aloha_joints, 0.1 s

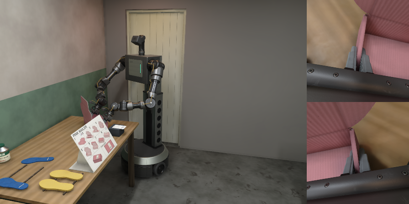R joints 46 18 -80 81 -11 -74 99, 621 -123 37, 68 -17 -71, -23 -97 2, 9. L joints 27 17 -37 82 -20 -53 46, 650 149 47, 65 -16 -74, -24 -97 0, 8. Torso joints 744. Base. Camera 1606 1809 816, -66 -69 -28, -72 69 1
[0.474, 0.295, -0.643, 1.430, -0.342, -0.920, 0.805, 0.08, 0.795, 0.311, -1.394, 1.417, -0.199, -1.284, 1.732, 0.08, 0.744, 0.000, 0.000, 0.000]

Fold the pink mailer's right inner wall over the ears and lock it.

[0.479, 0.291, -0.633, 1.422, -0.363, -0.915, 0.808, 0.00, 0.807, 0.290, -1.449, 1.367, -0.187, -1.290, 1.722, 0.27, 0.743, 0.000, 0.000, 0.001]
